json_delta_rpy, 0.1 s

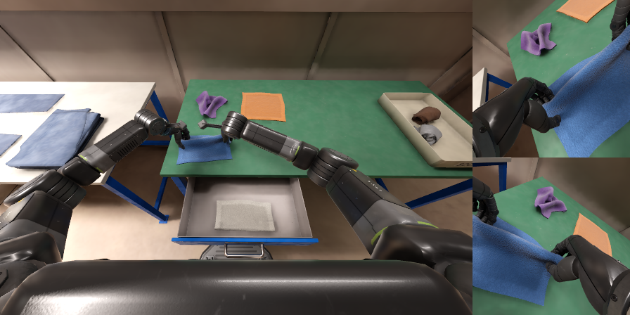R 543 51 872, 0 14 -99, 100 2 0, 0, tips 16 45 122, 19 61 125, 4 60 125, -12 54 122, -28 56 109. L 551 243 843, -12 -10 -99, -98 15 11, 35, tips 15 -22 124, 21 -72 125, 4 -72 125, -12 -72 122, -28 -74 109. Base. Head 0 54. Camera 73 2 1414, 57 0 -82, 0 -100 0

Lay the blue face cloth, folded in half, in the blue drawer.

{"left": {"grip": 0.38, "thumb": {"thumb_x": -0.2, "thumb_y": 1.6, "thumb_z": -0.1}, "index": {"index_x": 0.0, "index_y": -1.0, "index_z": 0.0}, "middle": {"middle_x": 0.0, "middle_y": -2.2, "middle_z": -0.2}, "ring": {"ring_x": 0.0, "ring_y": -1.0, "ring_z": 0.0}, "little": {"little_x": 0.0, "little_y": -1.4, "little_z": 0.0}}}
